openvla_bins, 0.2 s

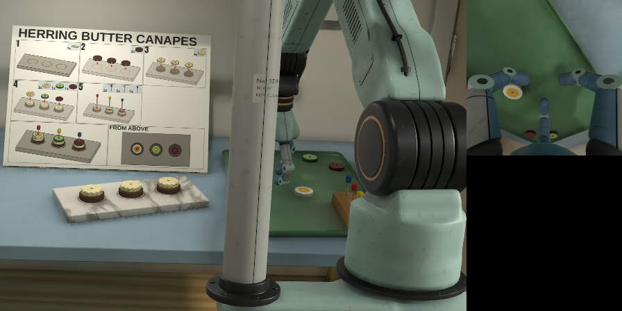R 75 46 1565, -7 94 34, -42 -34 84, 47, tips 0 -32 133, 27 16 132, -27 15 132. Base. Camera 604, 7 -94 -34

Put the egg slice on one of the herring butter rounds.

158 134 125 128 128 128 85 128 128 128 128 128 128 128 128 128 128 128 128
